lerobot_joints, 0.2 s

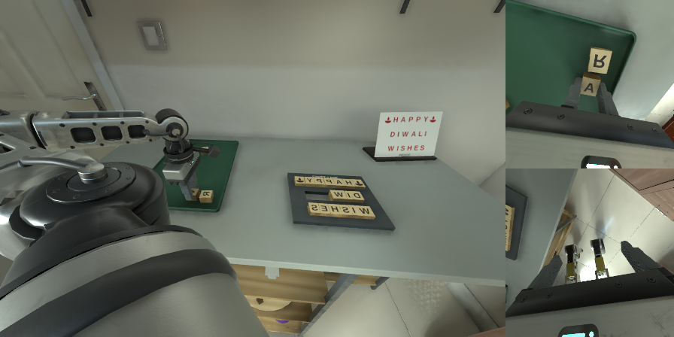R joints 103 36 -80 108 -74 104 -105, 387 -116 184, 0 0 -100, 0 -100 0, 110. L joints 80 127 -89 132 -90 80 -39, 172 466 30, 0 0 -100, -69 -72 0, 29. Torso joints 344. Base. Head 52 37. Camera 93 68 391, 49 63 -61, 79 -62 0
{"right_j1.pos": 103.3, "right_j2.pos": 35.7, "right_j3.pos": -79.7, "right_j4.pos": 107.7, "right_j5.pos": -73.8, "right_j6.pos": 103.6, "right_j7.pos": -104.9, "right_grip.pos": 100, "left_j1.pos": 79.8, "left_j2.pos": 127.5, "left_j3.pos": -89.3, "left_j4.pos": 132.3, "left_j5.pos": -90.4, "left_j6.pos": 80.4, "left_j7.pos": -38.6, "left_grip.pos": 26, "t1.pos": 344.0, "forward.pos": 0.0, "left.pos": 0.0, "turn_left.pos": 0.0, "pan.pos": 51.9, "tilt.pos": 37.3}

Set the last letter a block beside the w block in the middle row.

{"right_j1.pos": 103.3, "right_j2.pos": 35.7, "right_j3.pos": -79.7, "right_j4.pos": 107.7, "right_j5.pos": -73.8, "right_j6.pos": 103.6, "right_j7.pos": -104.9, "right_grip.pos": 100, "left_j1.pos": 79.8, "left_j2.pos": 127.5, "left_j3.pos": -89.1, "left_j4.pos": 132.3, "left_j5.pos": -90.2, "left_j6.pos": 80.6, "left_j7.pos": -38.7, "left_grip.pos": 14, "t1.pos": 344.0, "forward.pos": 0.0, "left.pos": 0.0, "turn_left.pos": 0.0, "pan.pos": 51.9, "tilt.pos": 37.3}
